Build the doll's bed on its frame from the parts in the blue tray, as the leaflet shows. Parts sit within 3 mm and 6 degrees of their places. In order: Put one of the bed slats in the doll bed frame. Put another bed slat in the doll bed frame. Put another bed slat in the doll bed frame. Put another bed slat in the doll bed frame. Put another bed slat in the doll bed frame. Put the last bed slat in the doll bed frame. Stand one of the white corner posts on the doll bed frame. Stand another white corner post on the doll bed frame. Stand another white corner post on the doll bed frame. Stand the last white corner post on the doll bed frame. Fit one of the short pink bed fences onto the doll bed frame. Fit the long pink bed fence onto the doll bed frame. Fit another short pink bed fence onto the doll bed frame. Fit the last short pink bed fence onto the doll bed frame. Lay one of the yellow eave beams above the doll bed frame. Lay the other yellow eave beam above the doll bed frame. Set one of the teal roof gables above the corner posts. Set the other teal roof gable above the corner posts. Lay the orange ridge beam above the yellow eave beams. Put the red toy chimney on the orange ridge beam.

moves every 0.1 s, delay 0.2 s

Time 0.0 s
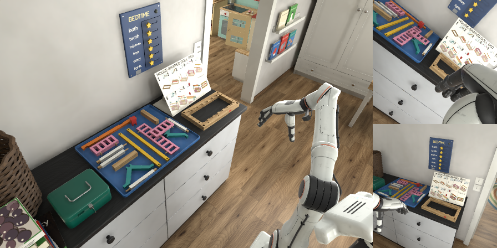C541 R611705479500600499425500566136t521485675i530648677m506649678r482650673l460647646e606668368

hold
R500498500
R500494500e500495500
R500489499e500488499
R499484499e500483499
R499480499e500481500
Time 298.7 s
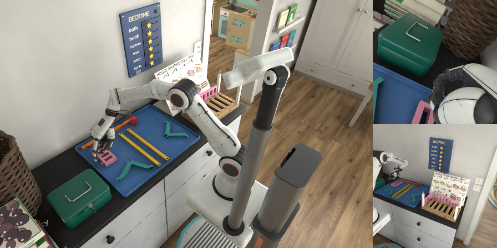C541 R404747484511599495425505435000t547611634i541656672m508557591r486554584l469553577e500643463

hold
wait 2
R501499499
hold
hold
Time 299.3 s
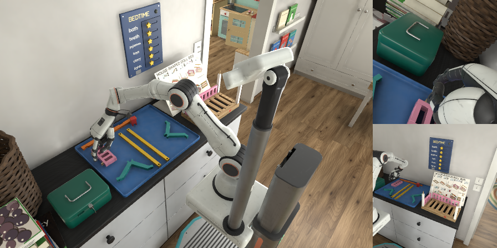C541 R403747485510599496425505434000t547611634i541656672m508557591r486554584l469553577e500643464

hold
Rt500498503i499500500
Rt498479522i494498502m500500502
Rt491438542i488495503m501502507r500500502l501501501
Rt482403539i488493504m501501508r500502507l501500502
Rt482410519i489494503m501503510l501502506
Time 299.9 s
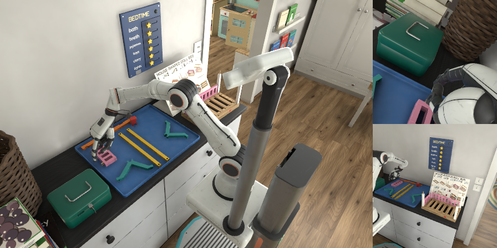C541 R403747484510599496425505434000t546605642i539656673m508557592r486554584l469553577e500643464

Rt484439499i492496501m500503507r500501504l501501505
Rt491469494m500503505r500501502
Rr500501502l501501502
Rr500501502
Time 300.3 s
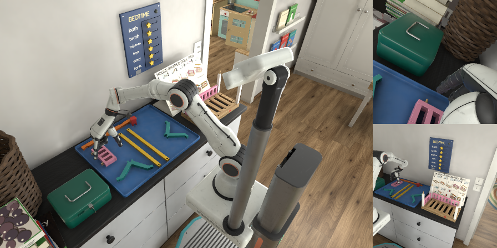C541 R403747484510599496425505434084t526499679i523648676m509560603r486555590l470554583e500643464

Rr500501502l500501501
hold
Rt500505501i500494501
R499500504501498503500t500510501i500487502
R496502510502496506500t500515501i500484501
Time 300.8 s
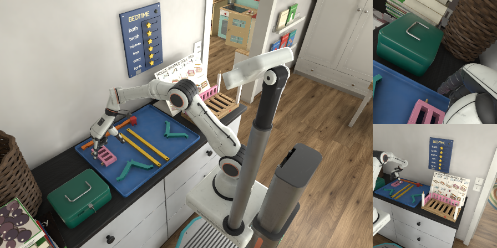C541 R403747484510599496425505434099t521485675i522648676m509562605r486557593l470556585e500643464

R495508513503495506500t500513500i500487500
R495515512503496505500t500511500i500488500
R497517507501498504500t500512500i500487500
R500514504t500513500i500487500
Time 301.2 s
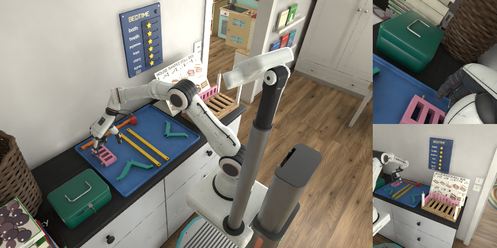C541 R401749488504600499429502430074t521501677i522630678m509562605r486557593l470556585e499645465

R502508501501500501500t500511500i500488494
Rt500509498i500488485
Rt500509493i502488480
Rt500510485i502490486
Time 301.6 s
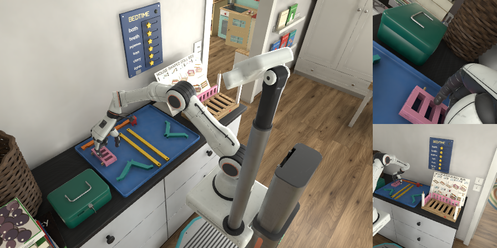C541 R399755490500600500430500429051t521516677i522613676m509562605r486557593l470556585e498647467

Rt501508485i502490494
R501499500i501490499
Rt501506492i501488500
Rt502511495i501495500
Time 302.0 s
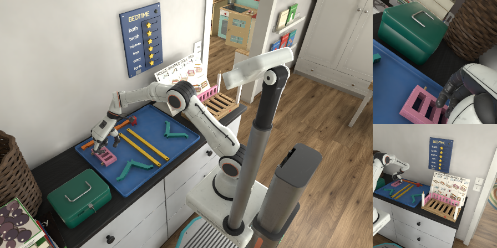C541 R399755490500600500430501429030t522529663i524597657m509562605r486557593l470556585e498647467

Ri501495500
Rt501507499i500497500
R501500500t500508500
R501505500500499500500t500499499i500498499
